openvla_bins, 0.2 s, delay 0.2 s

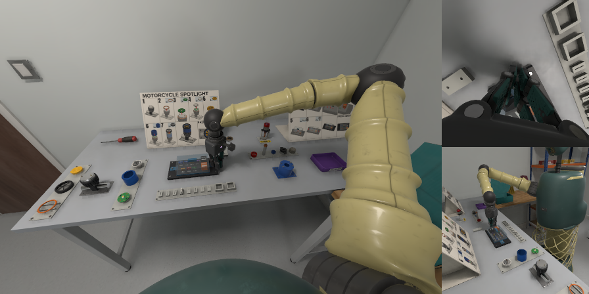R -20 80 696, 0 78 63, -64 48 -60, 8. Base. Head -20 39. Camera 533, 0 -78 -63

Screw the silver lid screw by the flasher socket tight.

126 128 128 128 142 139 1 128 128 128 128 128
